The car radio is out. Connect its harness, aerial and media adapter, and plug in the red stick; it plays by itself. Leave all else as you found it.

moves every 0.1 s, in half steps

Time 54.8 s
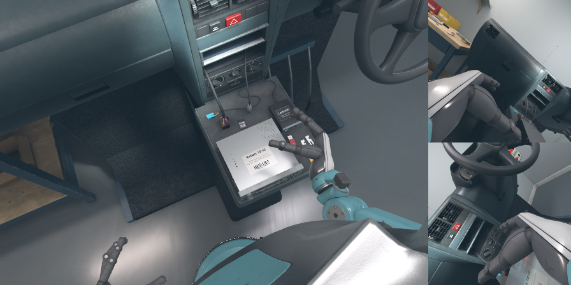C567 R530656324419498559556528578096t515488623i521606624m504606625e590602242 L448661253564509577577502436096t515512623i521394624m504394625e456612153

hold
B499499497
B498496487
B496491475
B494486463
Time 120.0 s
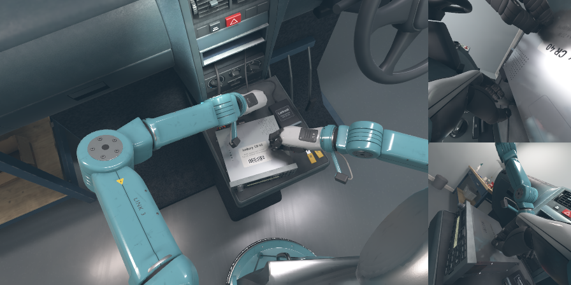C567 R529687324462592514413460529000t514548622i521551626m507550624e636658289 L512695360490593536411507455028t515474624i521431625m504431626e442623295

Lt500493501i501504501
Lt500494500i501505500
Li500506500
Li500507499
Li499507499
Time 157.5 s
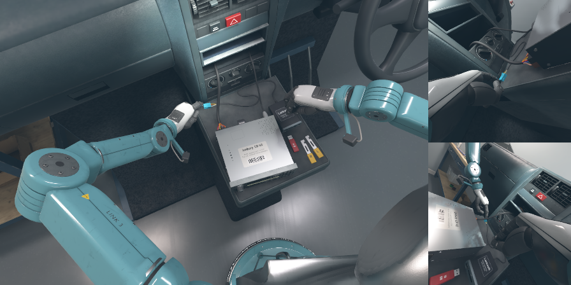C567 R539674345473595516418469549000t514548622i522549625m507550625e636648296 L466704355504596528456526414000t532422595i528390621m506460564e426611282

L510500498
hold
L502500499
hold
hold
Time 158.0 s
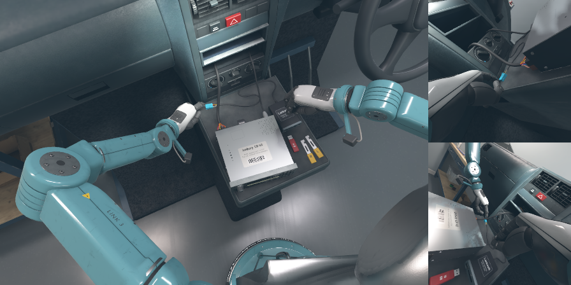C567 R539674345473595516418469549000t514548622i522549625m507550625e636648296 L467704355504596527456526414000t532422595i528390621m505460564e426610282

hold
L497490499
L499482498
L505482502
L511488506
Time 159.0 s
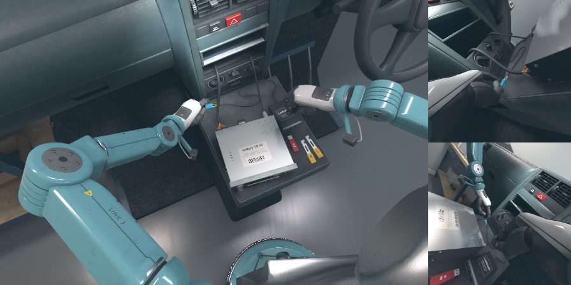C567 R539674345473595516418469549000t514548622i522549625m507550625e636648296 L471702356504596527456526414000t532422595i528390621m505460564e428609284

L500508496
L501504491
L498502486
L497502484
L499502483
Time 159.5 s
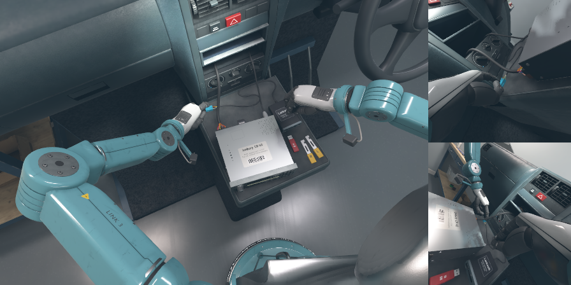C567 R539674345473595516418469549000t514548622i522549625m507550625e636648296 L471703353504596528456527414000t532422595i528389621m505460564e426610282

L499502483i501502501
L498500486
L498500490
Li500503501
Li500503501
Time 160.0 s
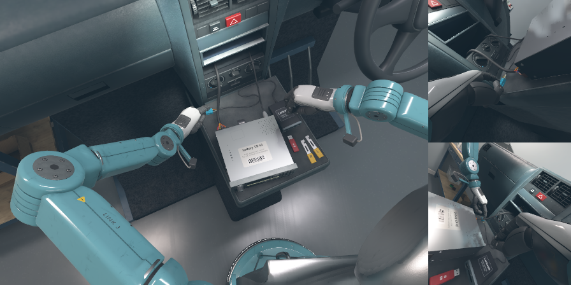C567 R539674345473595516418469549000t514548622i522549625m507550625e636648296 L470703351504596528456527414000t532422595i529389621m505460564e425610281

hold
Li500503501
L500502494
L498502486i500504501
L497502482
L497502482
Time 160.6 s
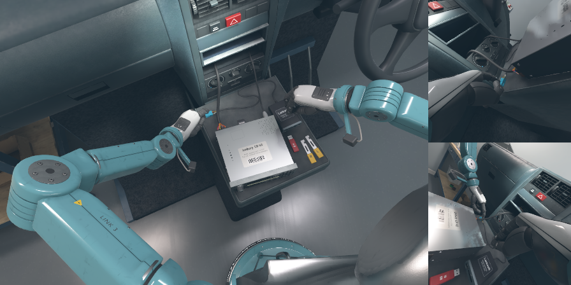C567 R539674345473595516418469549000t514548622i522549625m507550625e636648296 L470703348504596528456527414000t532422595i529390621m505460564e424610279

L499502481i500503502
L497502484498502501500i500504502
L495498493498508501500i500504502
L493492503498516501500
L489486509498522501500
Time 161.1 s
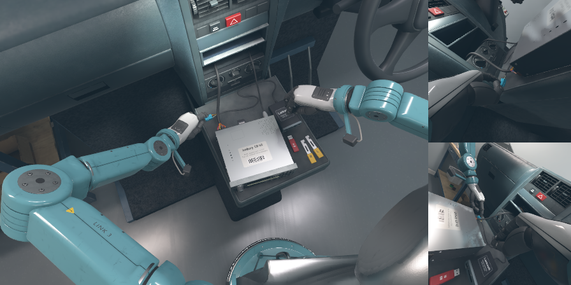C567 R539674345473595516418469549000t514548622i522549625m507550625e636648296 L469702346506596527449526418000t532422595i529393623m505460564e421611275

L488482512496526502500
L487476514496532502500i500498499
L485474517495536504500
L478474516493536505500i500497499
L480474515493536505500e499530492
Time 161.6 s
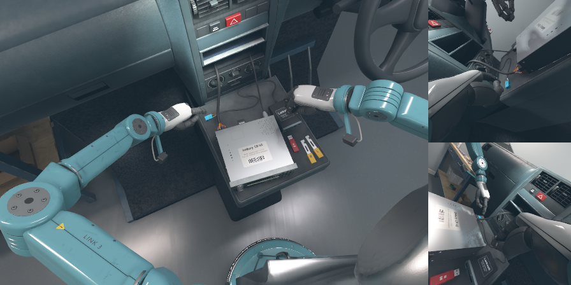C567 R539674345473595516418469549000t514548622i522549625m507550625e636648296 L465696350510598520426520436000t532422595i529391622m505460564e418616270

L482476514494534502500
L486478513494528502500
L495486509496518502500
hold
hold
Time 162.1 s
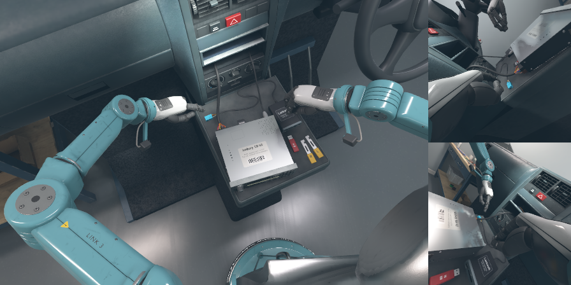C567 R539674345473595516418469549000t514548622i522549625m507550625e636647295 L462692351511598515416517449000t532422595i529390622m505460564e419620272

hold
B501500505
B502499518
B504498535
B505496550
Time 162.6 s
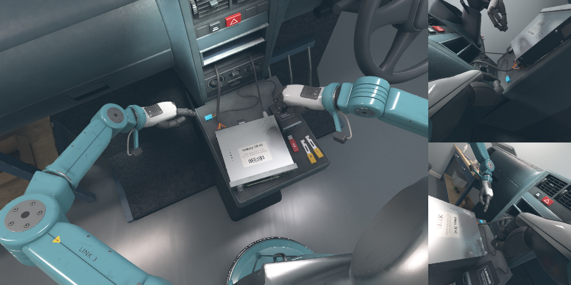C567 R530674345472595514415469542000t514548622i522549625m507550625e632647301 L453692346510598516420517443000t532422595i529390622m505460564e417620266

B506495559
B507495561
B507496558
L500500500 B506497548
B504498533
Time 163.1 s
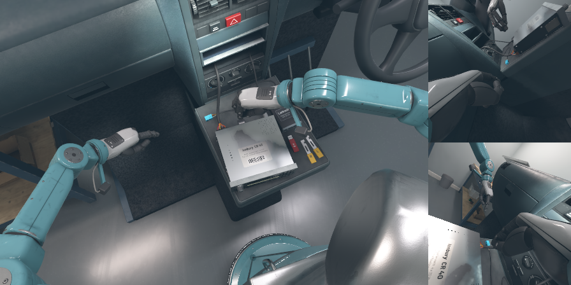C567 R505674343470595507408469523000t514548622i522549625m507550625e614647322 L429692328507598518434517427000t532422595i529390622m505460564e411620241

B501499516
hold
hold
hold
hold
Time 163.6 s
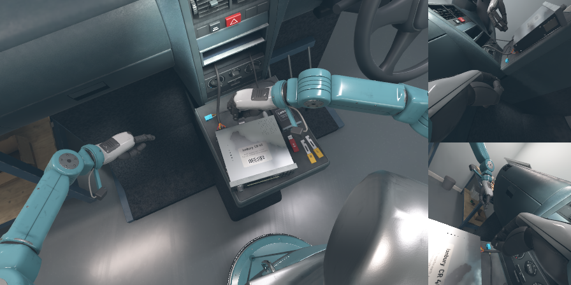C567 R503674342470595507408469522000t514548622i522549625m507550625e611647324 L428692326506598518435517426000t532422595i529390622m505460564e410620237

hold
Rt503520490i497483492m498494497
Rt503517492i498487494m498491495
Rt502498501i499507502m499489487
Rt499470506i496534504m501486467
Rt496445502i492553500m502492459
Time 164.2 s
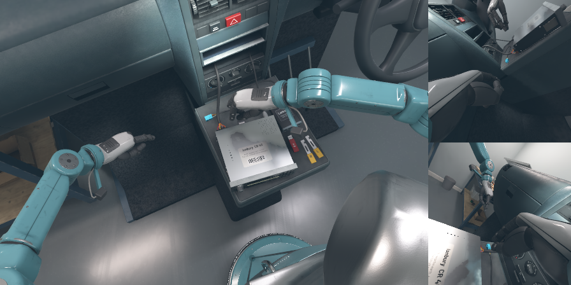C567 R503674342470595507408469522006t516533626i522569629m505537602e611647324 L428692326506598518435517426000t532422595i529390622m505460564e410620237

Rt497455501m501503464
Rt502470497i495526495
Rt503484497i497511497
Rm500501498
hold
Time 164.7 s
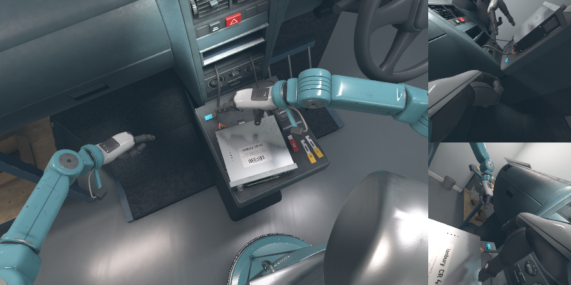C567 R503674342470595507408469522070t515489624i516606624m506543575e611647324 L428692326506598518435517426000t532422595i529390622m505460564e410620237

Rt500498499
Lt500504505i499500500m500500502
Lt498523521i497502501m500503516
Lt492550531i494503502m499481549
Lt488572524i494504502m499451556
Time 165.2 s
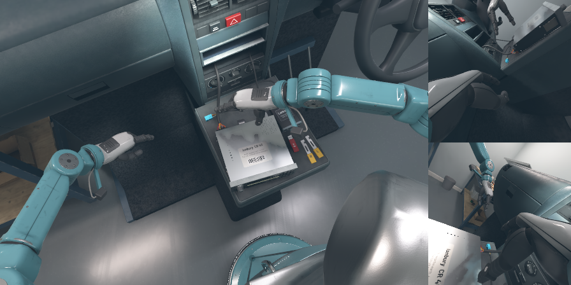C567 R503674342470595507408469522071t516488623i516606624m506543574e611647324 L428692326506598518435517426016t528455622i524392623m505455600e410620237

Lt486564509m499439540
Lt489544498i498502501m500458513
Lm500477500
Lt498509497m500488499
hold
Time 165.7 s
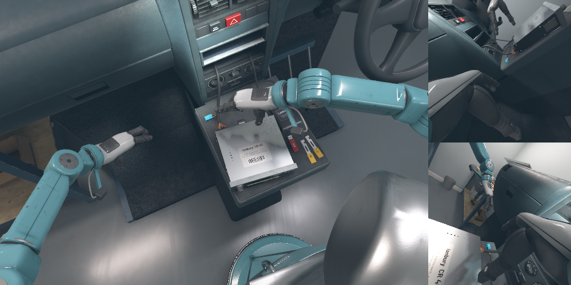C567 R503674342470595507408469522071t516488623i516606624m506543574e611647324 L428692326506598518435517426096t515511623i521394624m504396625e410620237

hold
Lt500501500
hold
hold
hold
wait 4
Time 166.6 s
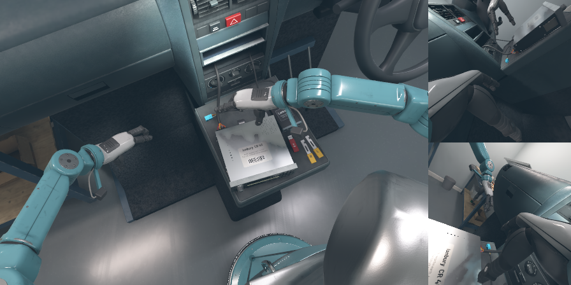C567 R503674342470595507408469522071t516488623i516606624m506543574e611647324 L428692326506598518435517426096t515512623i521394624m504394625e410620237

hold
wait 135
R492502501497512497500t500509502i500497501 Lt500497501i500503501m500504500
R484504503493524494500t500515502i500492502 Lt500495501i500505501m500505500
R478504505492530492500t500516501i500488501 Lm500505500
R478506505492532492500t499512500i499490500 L504498498t500495500i500505500m500505500
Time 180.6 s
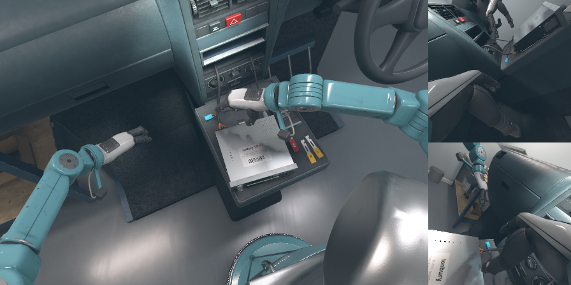C567 R500675343475597507412474539050t516504625i516593627m506543574e606649324 L428692326506598518435517426093t516507624i521400625m504399625e410620237

R478506505492534492500t499510500i499493499 L524492490499500503500t500494500i500505500m500505500
R478504505492536491500t500513500i500492499 L547486478498502505500t500494500i500505500m500505500
R476504506492534491500t500513500i500489500 L570478466497502508500t500494500i500505500m500505500
R476504506492534492500t500511500i500489500 L585472460495502509500t499494500i500505500m500505500
R478506505492534492500t500509500i500488500 L592470457495504509500t499494500i500505500m500505500
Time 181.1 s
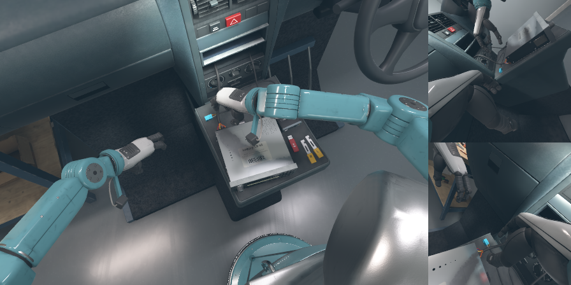C567 R494677345485599505427485567025t515520625i515579626m506543574e592652323 L444687318500599515433511427075t515498624i521409625m505408625e409612233

R478504505492534492500t500508500i500488500 L594470456495504509500t500494500i500505500m500505500e499478487
R476504506492532491500t500500499i500496499 L595470458495504509500t500494500i500505500m500505500e498496490
R476506506492532491500t501512497i501486497m500500498 L593472458495502509500t500495500i500505500m500505500e498498501
R476512510492534491500t500502500i500496500m500501500 L594474465t500495500i500505500m500505500e503496518
R475516517492534492500t501509498i501491498m500500499 L596478475500498500500t500495500i500505500m500505500e508498534
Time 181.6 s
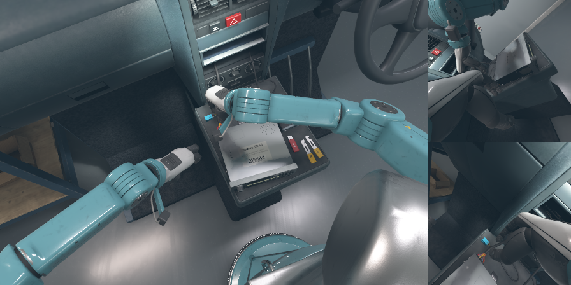C567 R488679347494600500451497587010t515530624i515565625m506543573e577650321 L469679307493599512430504428059t515490624i521416625m505415625e409609233

R473528524493526494500t500496501i500503501m500500501 L593488489504494494500t500495500i500505500m500505500
R475540532496518495500t500503499i500496499 L587500506507490486500t500496500i500505500m500505500
R480542535t501510497i502489497m500500497 L580510525510486478500t500496500i500505500m499505500
R486536528t499497501i499502501m500500501e487490499 L575516533515484474500t500496500i500505500m499505500
R492522517e497490503 L572518537517484473500t500496500i500505500m500505500
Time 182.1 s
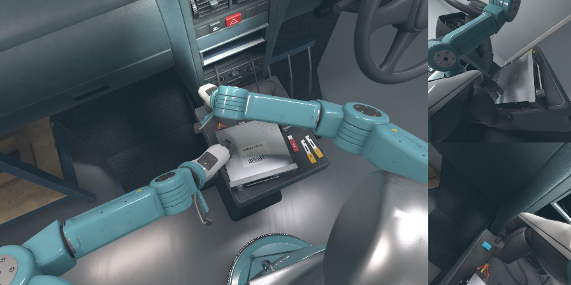C567 R483688354497600498461501592004t515533623i516561624m506543573e567648318 L492680311507598521441521422045t515483624i521424625m504423625e413618245

Rt499491502 L568520537515484474500t500496500i500505500m500505500
L548524527511488480500t500496500i500505500m500505500
L529526518508492488500t500496500i500505500m500505500
Ri500501500 L512528508506496493500t500496500i500505500m500505500
L503528503t500496500i500505500m500505500
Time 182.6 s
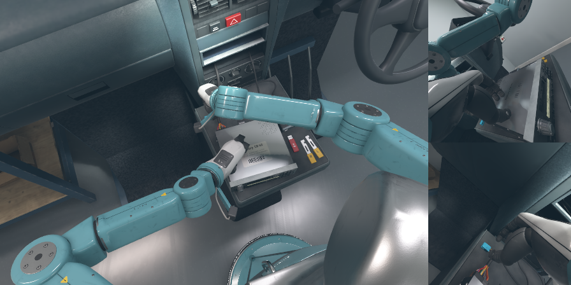C567 R483689355496600498460500592013t515527624i515566625m506543575e567647318 L502685317518594530450535420027t515474623i521432626m504431625e418634250

L497534499t500498501i500506500m500505500
L498538501498500501500t500501502i500506500m500505500
L497534503t500504502i500506500m500505500
Lt500507503i500506500m500505500
L496526502t500508504i500506500m500505500
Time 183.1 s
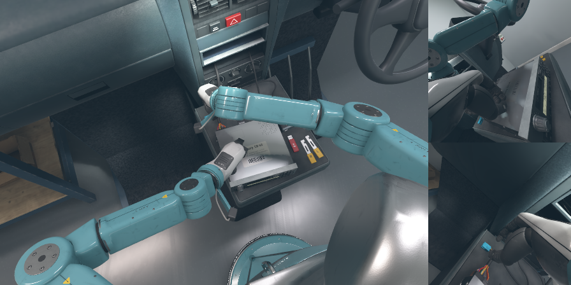C567 R483689354496600498460500592013t515527624i515567625m506543575e567648318 L502687317518594530450535421003t516459620i521441626m504439625e418636249

Li500506500m500505500
Lt499509505i500506500m500505500
Lt499509505i500506500m500505500
Lt499513504m500505500
R500500504 Lm500505500
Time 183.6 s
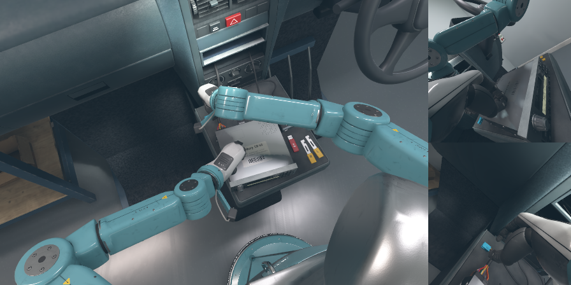C567 R483689354496600498460500592013t515527624i515567625m506543575e567648318 L502687316519594530450535421000t516456620i521447627m504447625e418636249

Lt500500501i499511496m500503498
Lt502488496i498518492m501506496
Lt503479491i497522489m501509495
R501502502
R500510504 L497522503
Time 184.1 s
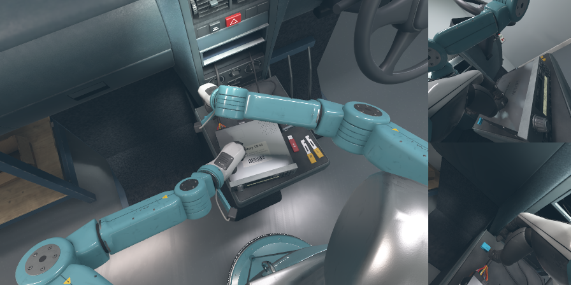C567 R483689355496600498460500592013t515527624i515567625m506543575e567647318 L503687317519593530450536421000t514454620i522450625m505451623e418636249

R499524507e502494504 Lt504481490
R498534510e502492504 Lm500507496
R501538513e501496502
R499534507e498498501
R500526504e499498503
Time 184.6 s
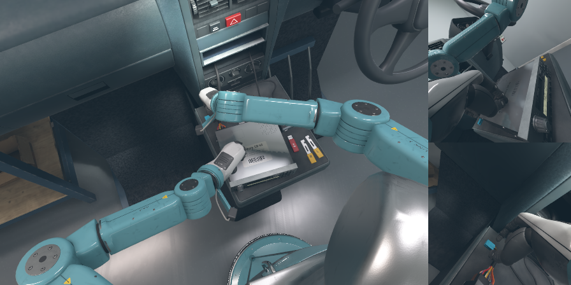C567 R483697357496600498460500592013t515527624i515567625m506543575e567646319 L503687317519593530450536421000t514453620i522450625m504451623e418636249

R499520503e501496502
R499518503e501496502
R499512503e500498500
R501506502
hold
hold
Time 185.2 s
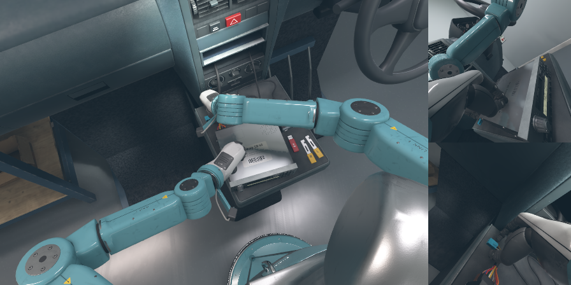C567 R483700357496600498460500592013t515527624i515567625m506543575e567646319 L503687317519593530451536421000t514453620i522450625m504451623e418636249

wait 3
R500504500
hold
hold
Rt500504500i500495500
hold
Rt500504500i500495500
Rt500503501i501494500
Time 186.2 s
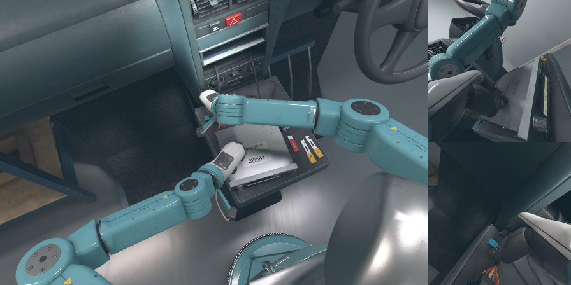C567 R483700357496600499460500592008t515531624i515564626m506543575e567646319 L503687317519593530451536421000t514453620i522450625m504451623e418636249

Rt500503501i501493500
Rt500504500i501492499
R500506500t500506499i501491499
Rt500503499i500496499
Rt501507498i501492497m500500499
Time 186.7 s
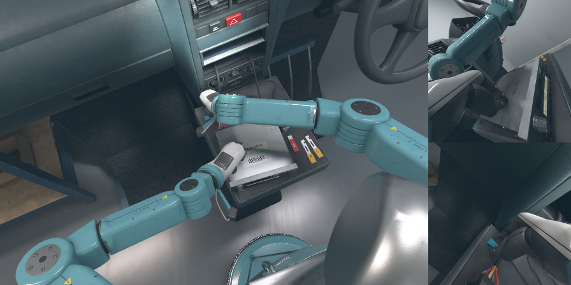C567 R483700357496600499460499592003t515534625i515559626m506543575e567646319 L503687317519593530451536421000t514453620i522450625m504451623e418636249

Rt501513496i502486495m500500497
Rt502517494i503482493
Ri503483494m500500497
Rm500500497
Rm500500497
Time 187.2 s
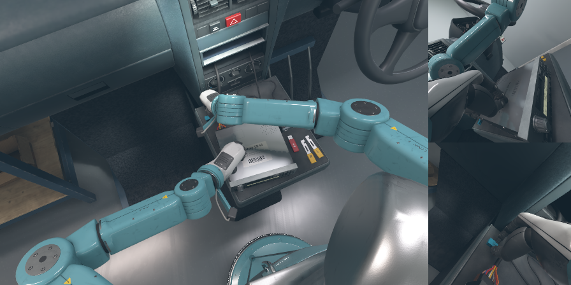C567 R483700357496600499460500592001t515535624i516559626m506543570e567646319 L503687317519593530451536421000t514453620i522450625m504451623e418636249

Rm500500497
hold
Rt502515495m500500497
R500496500
R501480497m500500497
R503466497500494500500
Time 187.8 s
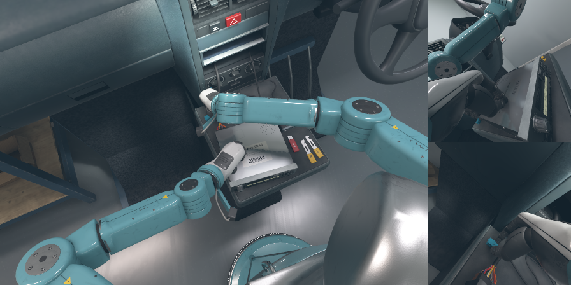C567 R483697356496600499460500592001t515535624i516558626m507544565e567645320 L503687317519593530451536421000t514453620i522450625m504451623e418636249

R504466494500484500500m500500497
R504476494500474500500
R502486495502466499500
R503494497502462499500m500501499
R505498496500462500500e525490513 Lt505481491
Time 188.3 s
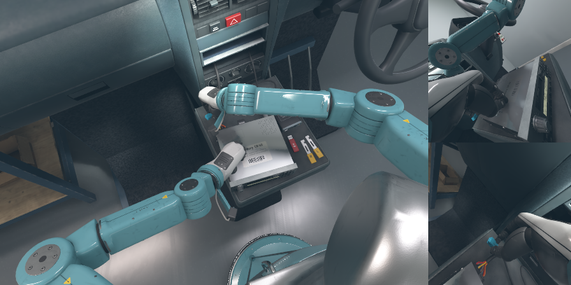C567 R484692355497600499436499577001t515535624i516558626m507544563e573644323 L503687317519593530451536421000t514453620i522451625m504451623e418636249

R504498494500462500500
R504498494502462499500
R504498494502462499500
R503496497500464500500 Lt505481490
R503496497500464500500 Lm501507496
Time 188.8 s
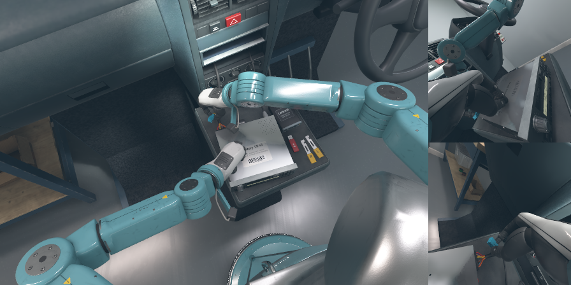C567 R485691353497600499414498551001t515535624i516558626m507545563e578642326 L503687317519593530451536421000t514453620i522450625m504451623e418636249

R505496496502462499500
R504498494502462499500
R504498494499462498500
R505498496499462498500
R504498494502462499500
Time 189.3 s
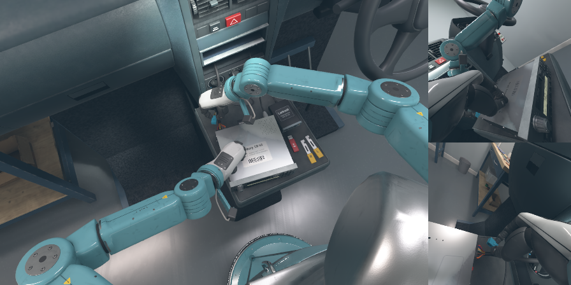C567 R486691351499600500402499517001t515535624i516558626m507545563e579640326 L503687317519593530451536421000t514453620i522450625m504451623e418636249

R504498494502462499500
R503498497502462499500
R502498495502462499500
R503500492502464499500
R504504490500474500500
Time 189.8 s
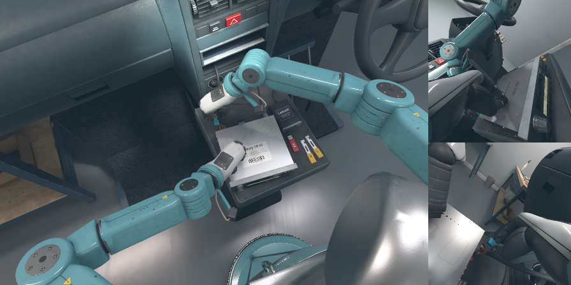C567 R487690349499600501401499484001t515535624i516558626m507545563e576639326 L503687317519593530451536421000t514453620i522450625m504451623e418636249

R505510487500486500500
R506510489
R502506495
hold
R500502500
hold
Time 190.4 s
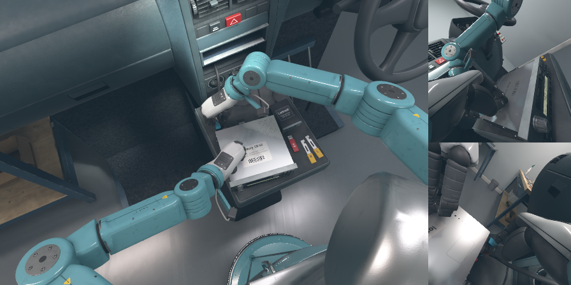C567 R488691347499600501402499480001t515535624i516558626m507545563e577641326 L503687317519593530451536421000t514453620i522450625m504451623e418636249

hold
R499502498
R500502496
R502502495
R502502495
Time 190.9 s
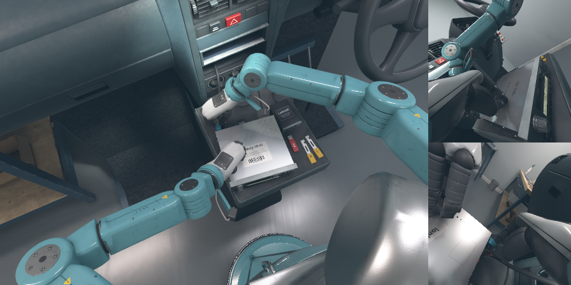C567 R488691346499600501402499480001t515535624i516558626m507545563e577641326 L503687317519593530451536421000t514453620i522450625m504451623e418636249

R502502495e506496504
R502502495
R500500496
R500500496
R502500495
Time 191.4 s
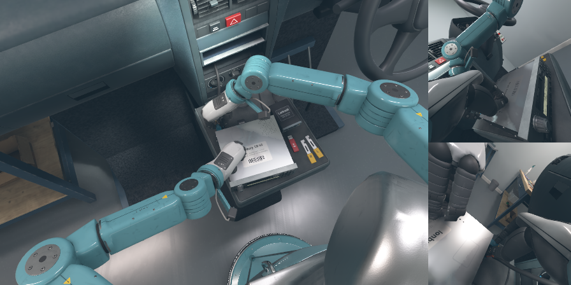C567 R489691344499600501402499480001t514535624i516558626m507545562e579641326 L503687317519593530450536421000t514453620i522450625m504451623e418636249

R502502495
hold
hold
R500502500t505514495
hold
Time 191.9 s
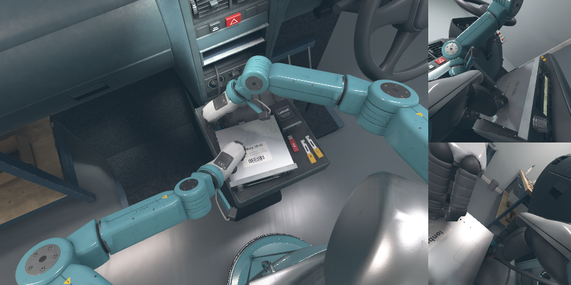C567 R489692344499600501402499480001t514535624i516559626m507545563e579641326 L503687317519593530450536421000t514453620i522450625m504451623e418636249

R499500503
R498500505
hold
R497502503
R497502503
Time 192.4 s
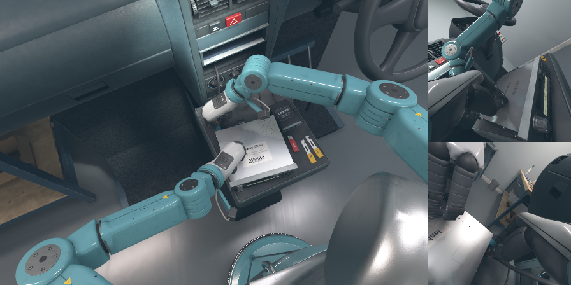C567 R488692345499600501402499480002t516535624i516558626m507545562e578641326 L503687317519593530451536421000t514453620i522450625m504451623e418636249

hold
hold
R501500502502498504500
R502500504506496508500
R502500504508496509500
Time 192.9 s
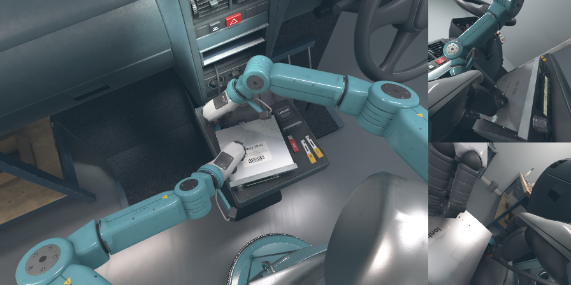C567 R488691345495600504402496478002t516535624i516558626m507545562e579641326 L503687317519593530451536421000t514453620i522450625m504451623e418636249

R501500502506496508500
R501500502504498505500
hold
hold
R500502500
R499502498
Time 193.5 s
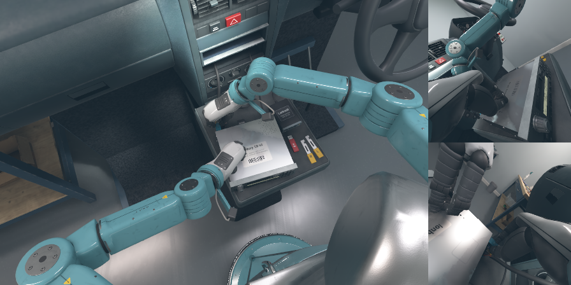C567 R488691345492599506403494477002t516535624i516558626m507545562e582642326 L503687317519593530451536421000t514453620i522450625m504451623e418636249

R501504497
R501504497
R501502497
R501502497
R501502497
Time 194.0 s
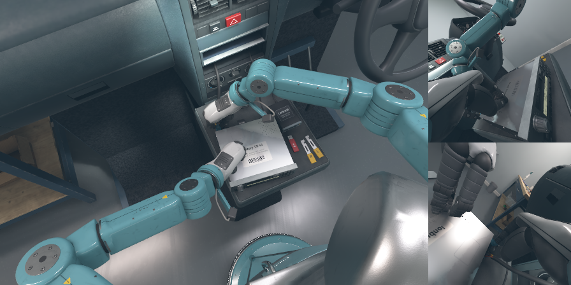C567 R489691344492599507403494477002t516535624i516558626m507545562e582643326 L503687317519593530451536421000t514453620i522450625m504451623e418636249

R500502496
R502502495
hold
hold
R501504497
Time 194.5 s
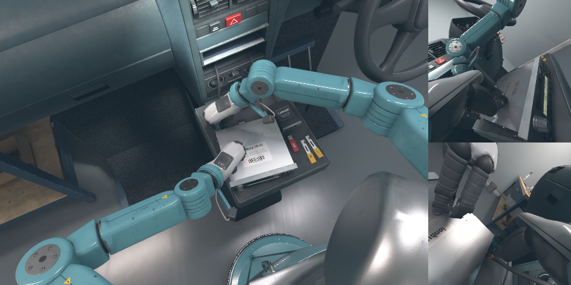C567 R489691344492599507403493477002t515535624i516558626m507545562e583643326 L503687317519593530450536421000t514453620i522450625m504451623e418636249

hold
hold
hold
R502504499
R503504501i503482493
hold
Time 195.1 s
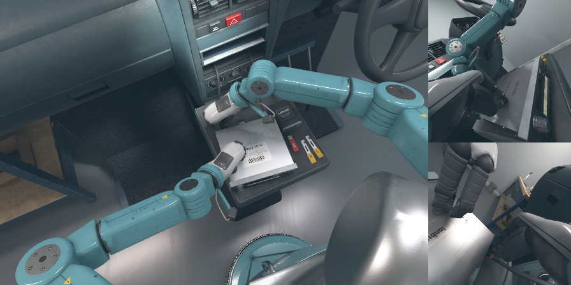C567 R489691344492599507403493477001t515535624i516558626m507545562e583643326 L503687317519593530451536421000t514453620i522450625m504451623e418636249

R504502498
hold
R504502498
R505504496
R504504494
